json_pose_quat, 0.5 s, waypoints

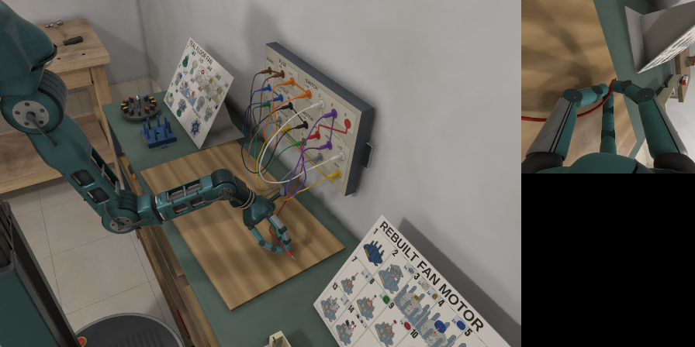R 544 -216 898, 28 -73 -62, -69 -61 39, 6, tips 0 -9 153, 14 8 155, -8 4 153. Base. Camera 121 -834 1766, 38 67 -63, 88 -48 2
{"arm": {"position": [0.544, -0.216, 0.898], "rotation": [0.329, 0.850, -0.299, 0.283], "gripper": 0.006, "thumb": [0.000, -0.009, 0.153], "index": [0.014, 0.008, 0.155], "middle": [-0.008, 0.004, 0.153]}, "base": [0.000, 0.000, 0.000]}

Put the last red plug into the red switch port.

{"arm": {"position": [0.537, -0.215, 0.905], "rotation": [0.328, 0.850, -0.299, 0.283], "gripper": 0.000, "thumb": [0.000, -0.008, 0.152], "index": [0.009, 0.005, 0.153], "middle": [-0.001, 0.001, 0.150]}}
